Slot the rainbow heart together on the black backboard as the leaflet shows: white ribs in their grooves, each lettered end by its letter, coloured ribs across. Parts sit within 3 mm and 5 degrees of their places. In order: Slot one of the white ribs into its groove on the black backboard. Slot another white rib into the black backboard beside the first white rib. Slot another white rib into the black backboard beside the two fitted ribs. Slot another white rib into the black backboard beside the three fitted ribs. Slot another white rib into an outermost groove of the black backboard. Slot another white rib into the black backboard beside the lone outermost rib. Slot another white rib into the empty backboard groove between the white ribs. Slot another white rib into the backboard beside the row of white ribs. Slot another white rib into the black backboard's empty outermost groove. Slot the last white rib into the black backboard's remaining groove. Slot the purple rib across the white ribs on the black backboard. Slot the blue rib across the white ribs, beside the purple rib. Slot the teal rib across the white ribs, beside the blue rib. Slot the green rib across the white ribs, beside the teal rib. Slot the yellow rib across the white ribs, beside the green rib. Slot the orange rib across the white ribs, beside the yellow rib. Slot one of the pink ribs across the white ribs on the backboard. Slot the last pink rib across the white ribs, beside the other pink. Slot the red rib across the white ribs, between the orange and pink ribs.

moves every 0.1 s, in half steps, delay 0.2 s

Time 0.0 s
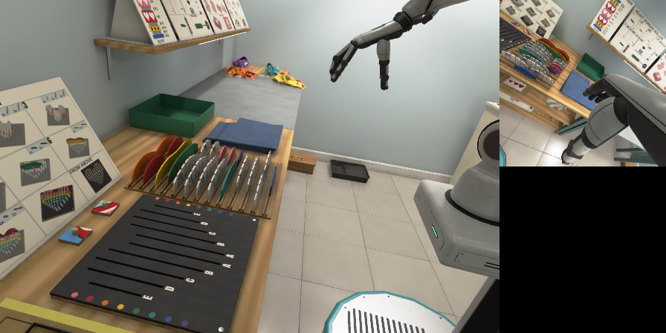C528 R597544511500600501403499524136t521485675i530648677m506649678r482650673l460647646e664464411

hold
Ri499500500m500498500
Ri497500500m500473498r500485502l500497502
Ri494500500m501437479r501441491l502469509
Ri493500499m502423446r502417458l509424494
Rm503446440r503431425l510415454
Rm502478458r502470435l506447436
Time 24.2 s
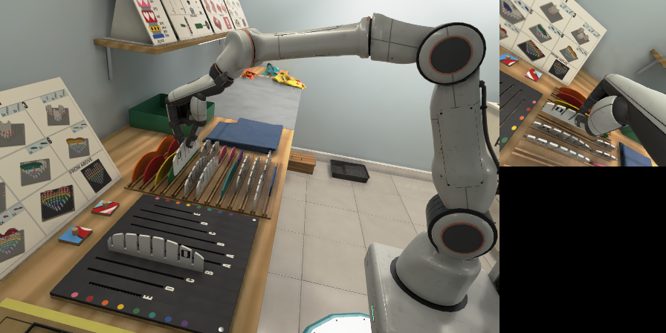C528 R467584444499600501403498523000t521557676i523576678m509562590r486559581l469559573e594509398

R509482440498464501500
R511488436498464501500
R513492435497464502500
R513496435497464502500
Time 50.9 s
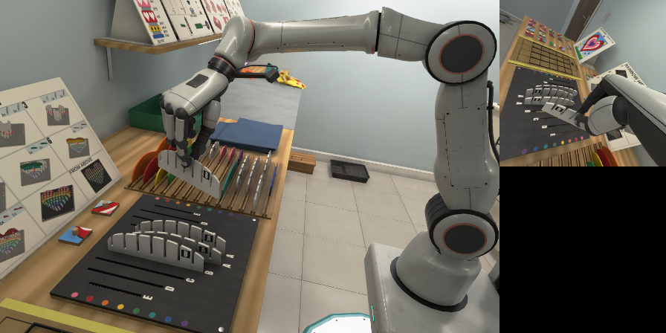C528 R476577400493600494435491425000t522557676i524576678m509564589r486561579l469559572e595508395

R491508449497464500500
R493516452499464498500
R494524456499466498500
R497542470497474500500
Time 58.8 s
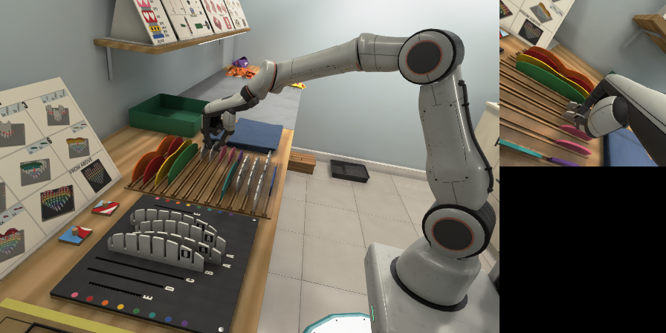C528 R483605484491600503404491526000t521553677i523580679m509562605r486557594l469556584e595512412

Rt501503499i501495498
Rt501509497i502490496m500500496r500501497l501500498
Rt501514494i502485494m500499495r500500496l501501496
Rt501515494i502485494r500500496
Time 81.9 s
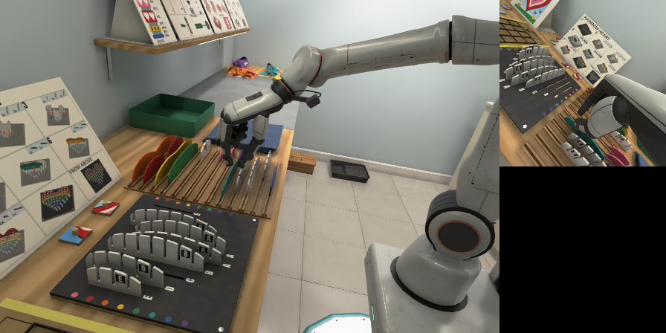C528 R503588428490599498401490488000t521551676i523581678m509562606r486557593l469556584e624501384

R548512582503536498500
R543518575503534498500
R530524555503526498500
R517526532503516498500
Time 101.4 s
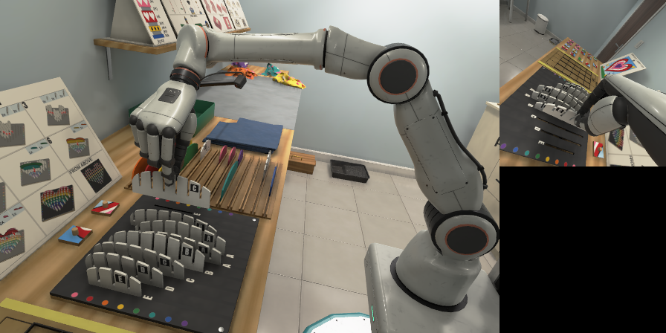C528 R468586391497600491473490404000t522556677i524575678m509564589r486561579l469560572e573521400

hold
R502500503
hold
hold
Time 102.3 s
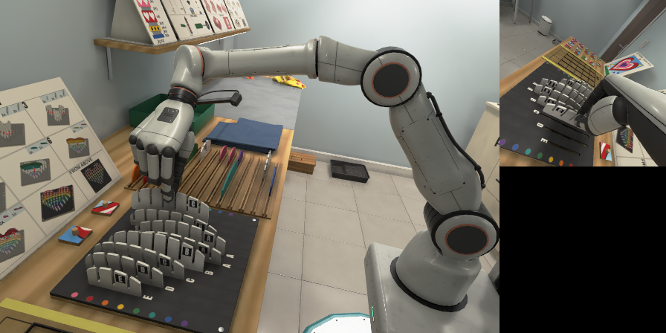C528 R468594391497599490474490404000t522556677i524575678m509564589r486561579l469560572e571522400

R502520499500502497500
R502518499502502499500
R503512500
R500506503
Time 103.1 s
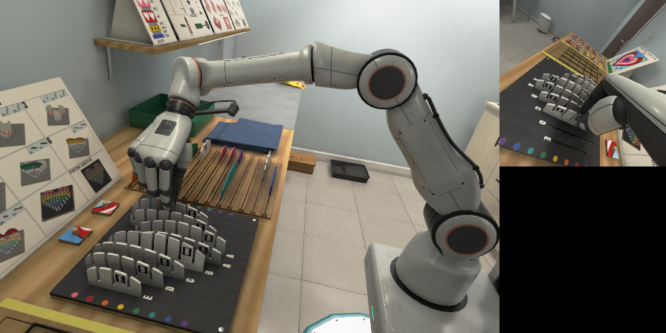C528 R467601391499600491472492404000t522556677i524575678m509564589r486561579l469560572e570523400

R507504500501500504500
Rt503516495
R503500500
hold
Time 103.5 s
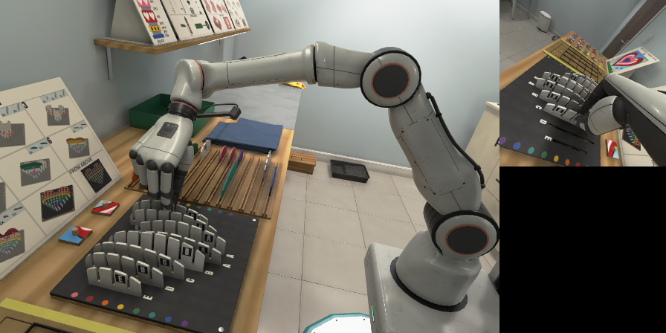C528 R468602391496600492472491404000t522556677i524575678m509564589r486561579l469560572e571522400

hold
R503498500t501508498i501492498
Rt500499500i500499500
Ri500501500
R500496500t500499500
R500494500t501499500i500502500
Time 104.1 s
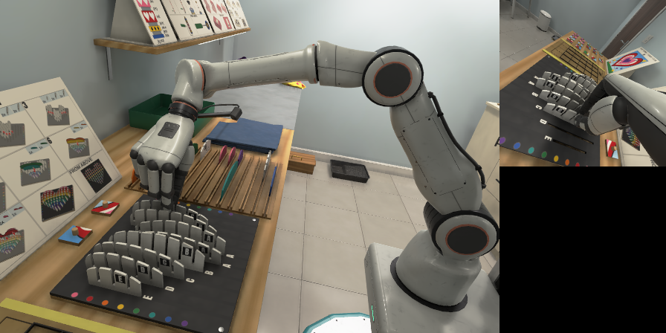C528 R468602391496600492472491404000t521554677i524576679m509564589r486561579l469560572e572522400

R503492500t501498500i500503500
R503488500t500496499i499504499
R503484500t500498500m500499502r500499502l500499502
R501488502m500501505r500500505
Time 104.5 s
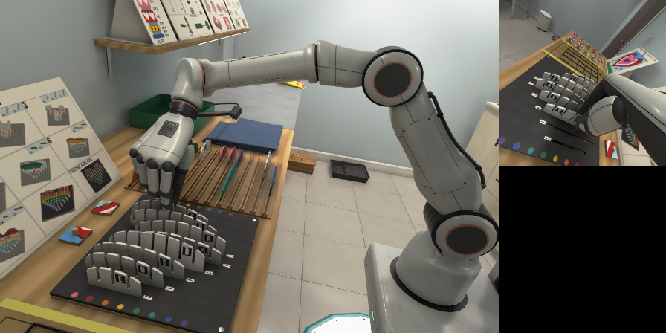C528 R468601391496600492472491404000t522553677i524578679m509564589r486561579l469560572e572522400

Rt500501500m500499507r500497508l501497507
Rm500498511r500499504l502496506
Rr500496506l501498507
Rm499501505r500498507l501499505
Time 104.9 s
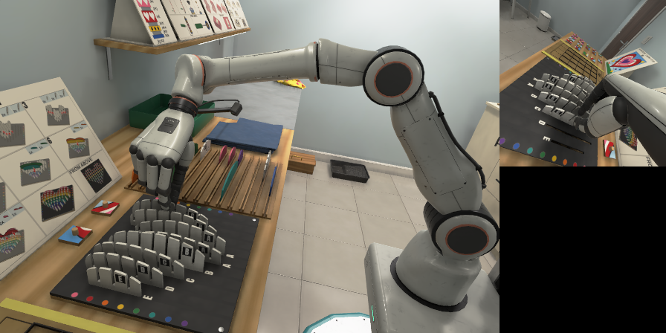C528 R468599391496600492472491404000t522551677i523582678m509564595r486559586l469557577e572522400

Rm499500503l500501504
Rm500500503l500500503
R504496499
hold
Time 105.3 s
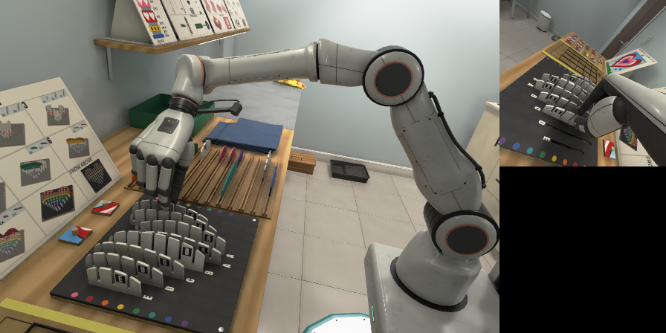C528 R468599391496600492472491404000t522552676i523582678m509563603r486557593l470556584e572522400

R503498500l501500500
Rm500499501
hold
R501484502500502500500
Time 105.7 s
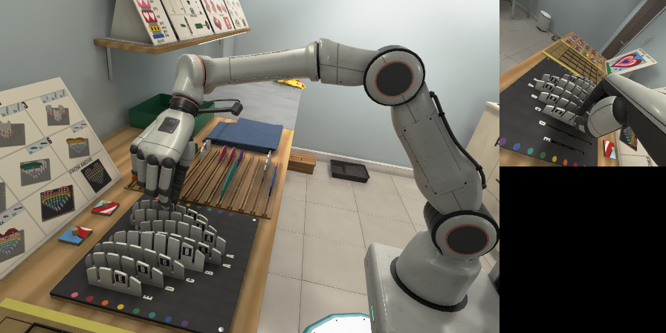C528 R468599391496600492472491404000t522552676i523582678m509562605r486557594l470555585e572521400

R502458503500504500500
R503446520500512500500
R507456548500526500500
R508472570500534500500
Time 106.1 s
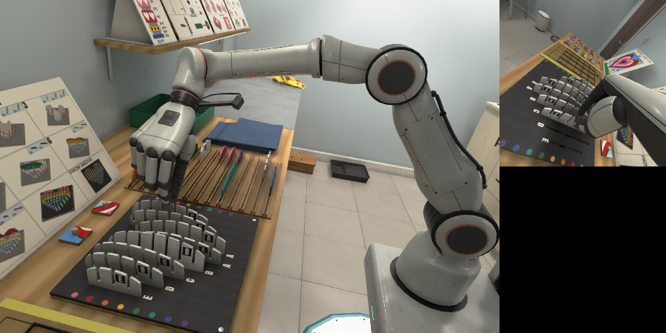C528 R468595391496600492471491405000t522552676i523582678m509562606r486557594l470555585e573521400

R509480577498536501500
R509490577500534500500
R510496578500536500500
R509498577501536502500
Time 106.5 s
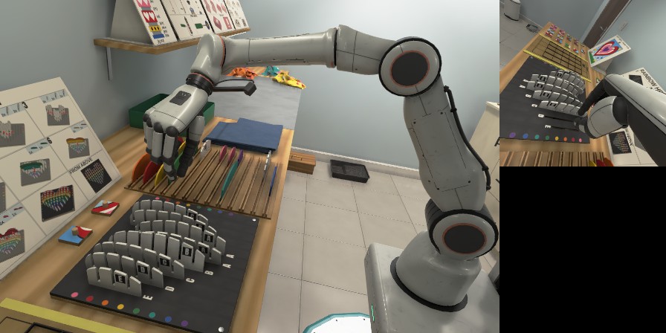C528 R469588406494600493447491416000t522552676i523582678m509562606r486557594l470555585e580517402

R509496577501534502500
R509498577503534500500
R510498578503536500500
R509498577501536502500
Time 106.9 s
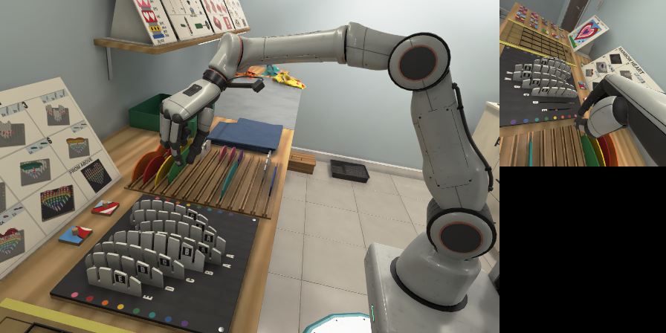C528 R471588424493600494427490433000t522552676i523582678m509562606r486557594l470555585e585514405

R509498577501536502500
R509498577503534500500
R509498577503534500500
R507500578503536500500
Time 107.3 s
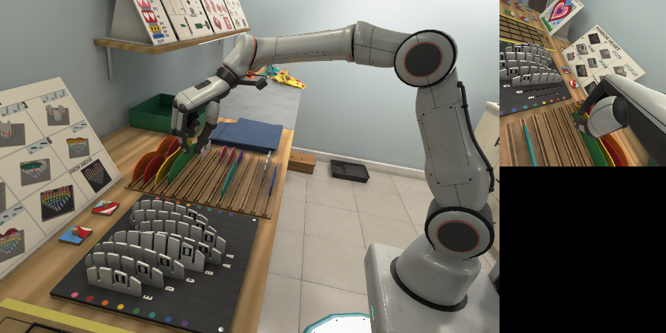C528 R472588441492600495411490455000t522552676i523582678m509562606r486557594l470555585e590513407

R509500577503536500500
R507500575503534500500
R509500577503534500500
R507504578503536500500
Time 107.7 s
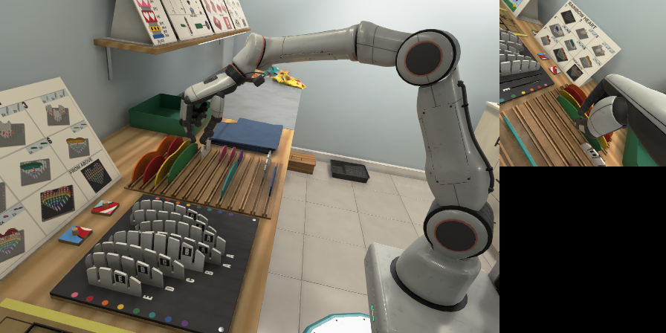C528 R473588458491600497402491481000t522552676i523582678m509562606r486557594l470555585e592512409

R507506578503536500500
R506512574503536500500
R506522571503536500500
R506532554503528500500
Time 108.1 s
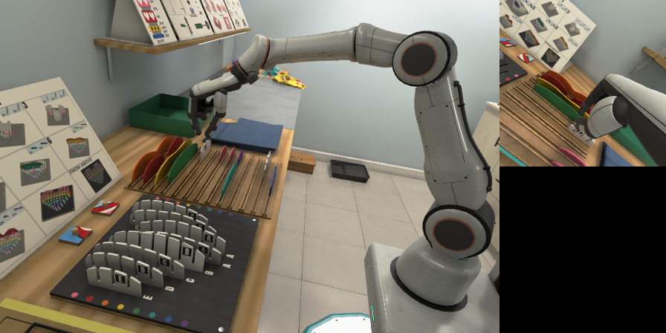C528 R475589473491600499400491504000t522552676i523582678m509562606r486557594l470555585e592513412

R504538525504516502500
R501530504504508502500
R500514497
hold
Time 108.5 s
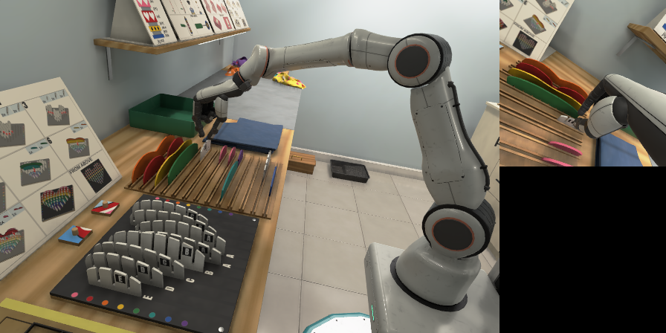C528 R476596485491600501404491525000t522552676i523582678m509562606r486557594l470555585e591515415

hold
hold
hold
R500498497
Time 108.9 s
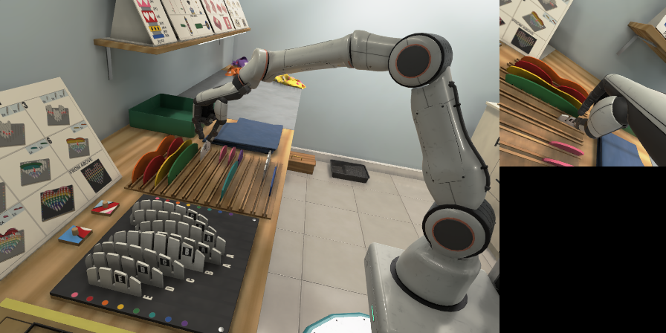C528 R475597485490600502404490526000t522552676i523582678m509562606r486557594l470555585e591515414

hold
R500498497
hold
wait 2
R502504499
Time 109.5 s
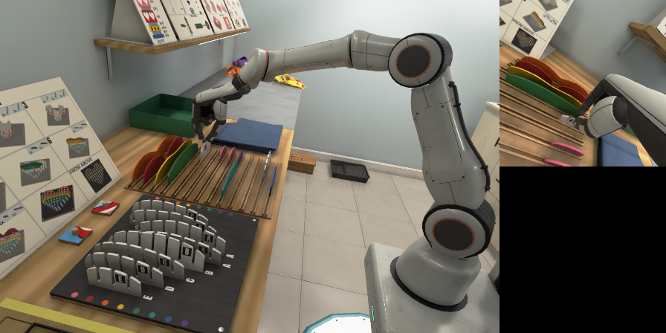C528 R475597485490600502404490526000t522552676i523582678m509562606r486557594l470555585e591515414

R502510499499500498500
R502518499
R502524499
R502528499
R502526499t499502500i500499500
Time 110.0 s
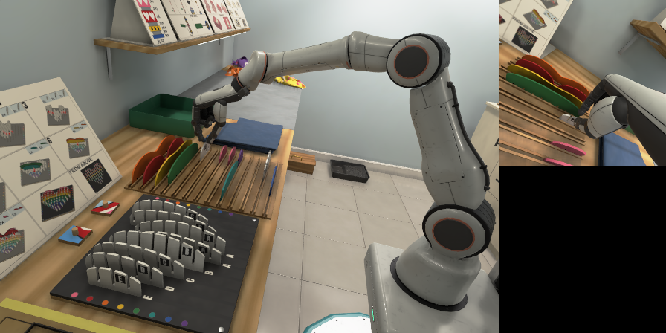C528 R475599485491600502404491526000t522552676i523582678m509562606r486557594l470555585e590515415

R502516499t499504500i500497500
hold
Rt500504500i500496500
Rt500504500i500496500
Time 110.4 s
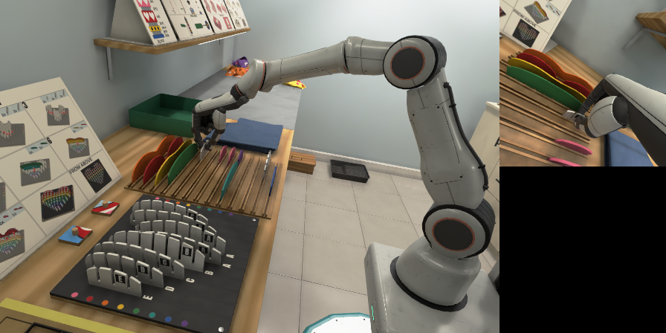C528 R475605485491600502404491526000t521554676i523581678m509562606r486557594l470555585e589516415

Rt500501500i500499500
Rt501505498i501495498m500500498r500500499l500500499
Rt501511496i502489496m500499495r500500496l500500496
Rt501514495i502487495l501501496
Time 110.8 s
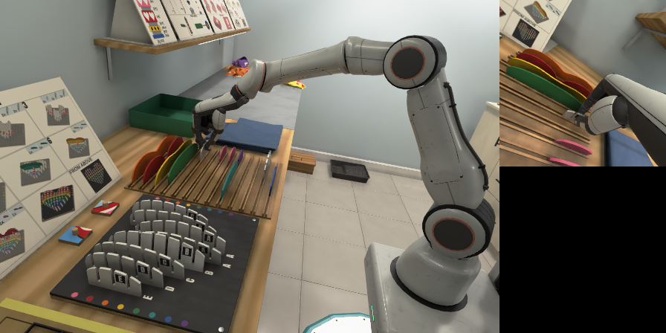C528 R475605485491600502404491526000t521556677i523578679m509561606r486557594l470555585e589516415

Rm500500495r500500496l501501496
Rt501514495i502487495m500500495r500500496l501501496
R502494499r500500496
R502472499m500500496r500501496l500501497
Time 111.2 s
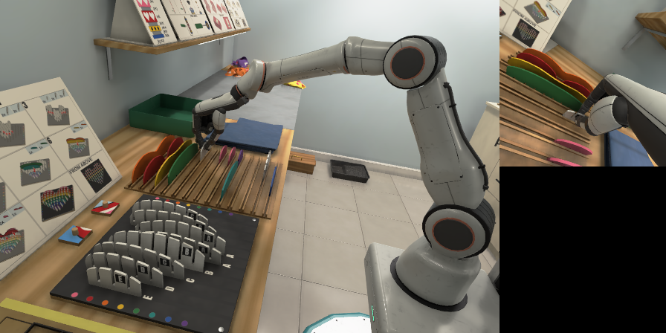C528 R475605485491600502404491526000t521557676i523577678m509561600r486557589l470556580e589516415

R503444500m500500496r500501496l500501497
R501420502
R500412497500496500500m500500496r499501497l500501497
R500424480500484500500
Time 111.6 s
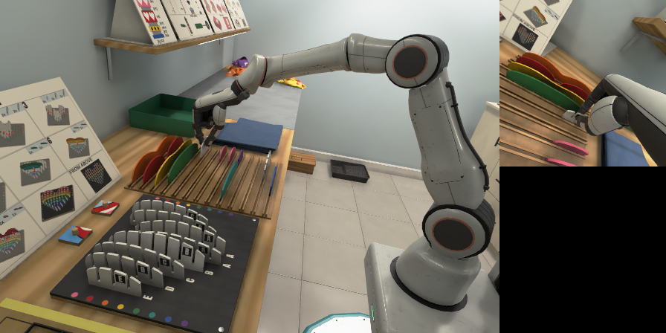C528 R475602485491600502404491526000t521558676i523577678m509561596r486557585l470557577e590515414

R498446461500472500500m500501497r499502498l500501498
R496468445500464500500
R496480435500462500500m500502498r500502498
R498488431499464498500
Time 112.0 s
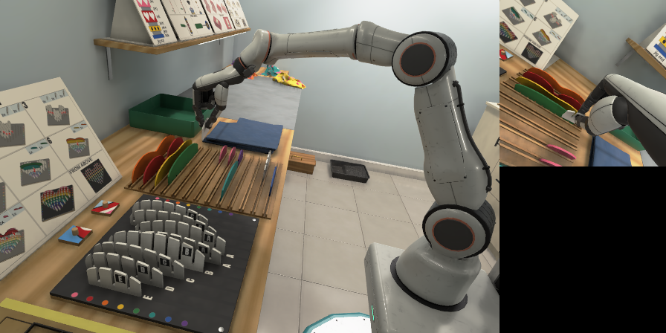C528 R475584481491600502402490515000t521558676i523577678m509562591r486558581l469559573e592514413

R499492433497464500500
R496494432497464500500
R496496430497462500500
R496498430497462500500
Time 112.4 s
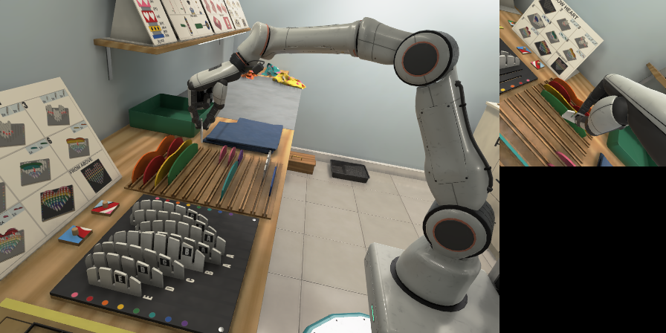C528 R474581469491600500401491491000t521558676i523577678m509564589r486560580l469559572e592513411

R496500432497464500500
R496500432497464500500
R498502431497464500500
R498502431497464500500
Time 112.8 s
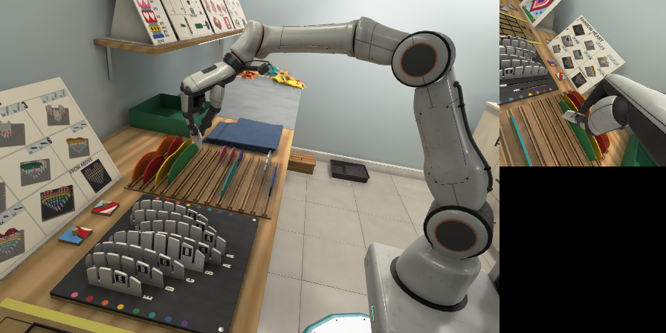C528 R473580452491600498409491461000t521558676i523577678m509564589r486560580l469559572e590514410

R498500431497464500500
R495500431499462498500
R495500431499464498500
R495504431496464498500
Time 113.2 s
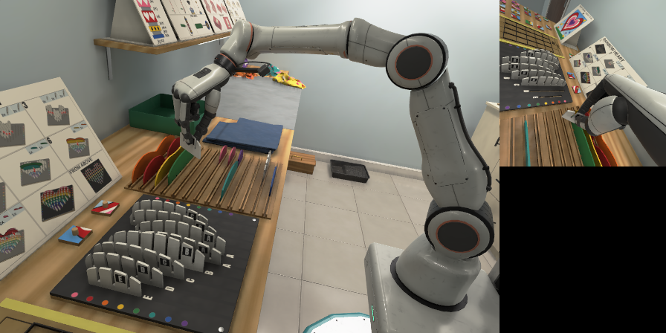C528 R472581439492600496420491440000t521558676i523577678m509564589r486560580l469559572e586515409

R498502431497464500500
R496506432497462500500
R496508432499464498500
R494516434499464498500
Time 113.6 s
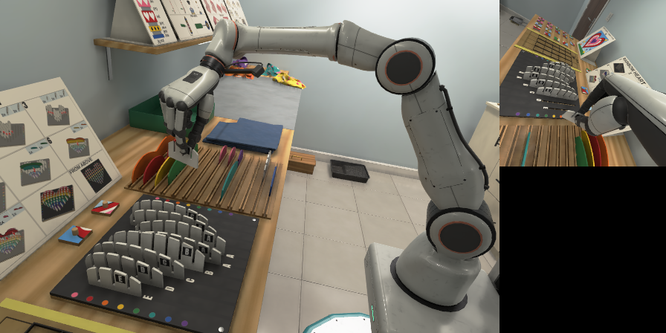C528 R471581424494600494440491421000t521558676i523577678m509564589r486560580l469559572e581518407

R498524438499466498500
R500544457499474498500
R500560477497482500500
R502560493
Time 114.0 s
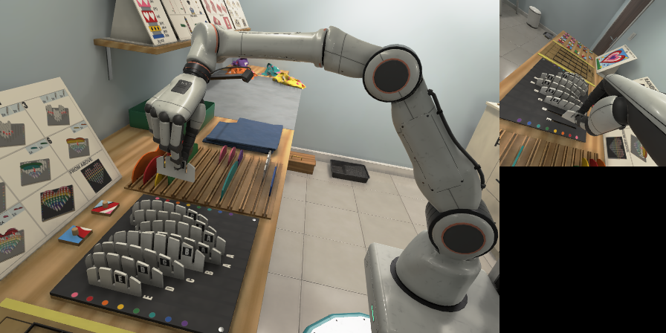C528 R470584408496600493466492406000t521558676i523577678m509564589r486560580l469559572e574522405

R502544499
R503522500
R503506500500500500500
hold
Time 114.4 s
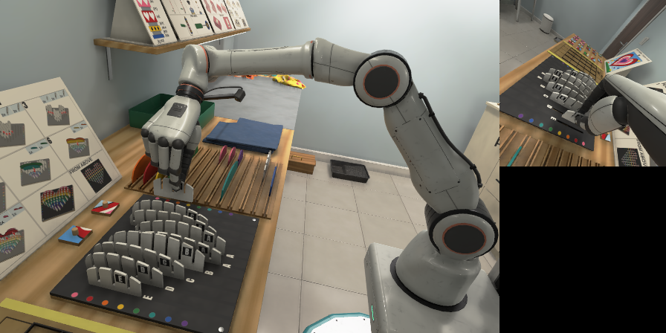C528 R470596404497600492474491404000t521558676i523577678m509564589r486560580l469559572e571524405

hold
hold
Rt502513495r499501499
R501498502
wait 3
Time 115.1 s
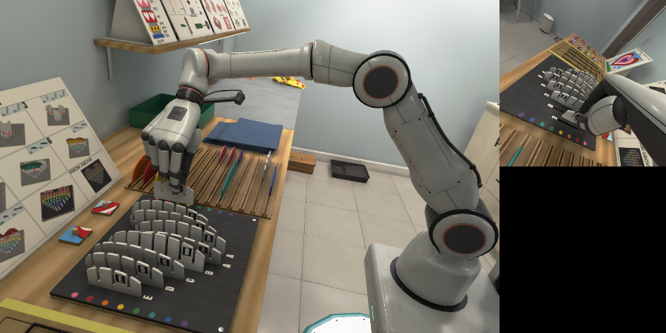C528 R470597405497600492474491404000t521557676i523577678m509564589r485561579l469559572e570524406

R501506502499500498500
R501516502499500496500
R500522503498502494500
R500520500
R501518502499502498500
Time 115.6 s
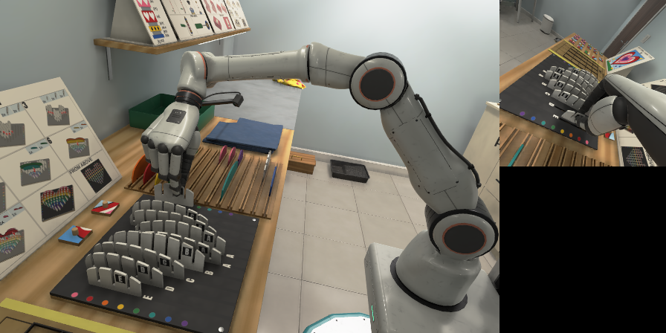C528 R470599405499600491474491404000t521557676i523577678m509564589r485561579l469559572e569526406

R502514499
R498508501500500500500
R496502501
R500502500500500503500
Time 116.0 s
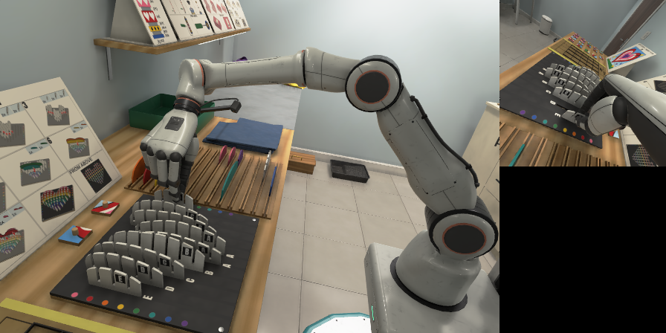C528 R469604405501600490472491404000t521557676i523577678m509564589r485561579l469559572e568527407

R506504501502500506500
R508504501502500509500
R509504498500500507500
hold
